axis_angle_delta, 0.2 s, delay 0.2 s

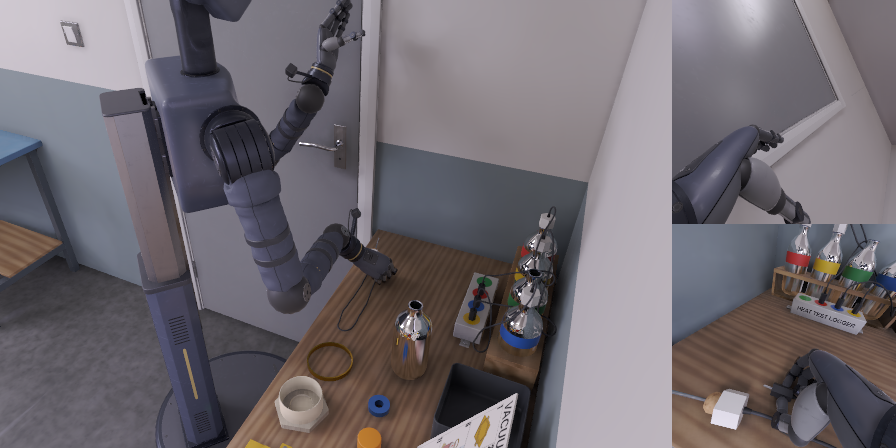R 473 -69 3, 31 29 -91, 69 -73 0, 5, tips 17 31 107, 18 58 107, 6 43 72, -10 40 64, -21 40 57. L 450 109 694, 69 -35 64, -2 -88 -47, 96, tips 15 12 123, 21 -106 124, 4 -106 125, -13 -107 122, -28 -104 102. Base. Camera -112 -1081 987, 33 75 -57, 92 -40 0

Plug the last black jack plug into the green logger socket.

right position: 0.0 0.0 2.5; rotation: 0.79 -0.60 -0.10 0.1; gripper: 0.0; thumb: 0.1 0.4 -0.2; index: 0.0 -0.4 -0.1; middle: 0.0 0.0 -0.5; ring: 0.0 0.0 -0.4; little: 0.0 0.0 -0.3
left position: 0.0 0.0 0.0
base: 0.0 0.0 0.0
